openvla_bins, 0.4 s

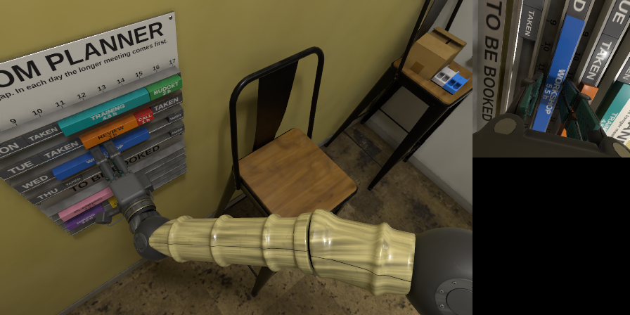R -298 -2 663, -60 -71 37, 11 -53 -84, 41. Base. Camera 1633, 11 -54 -84

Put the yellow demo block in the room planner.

132 132 126 128 128 128 92 128 128 128
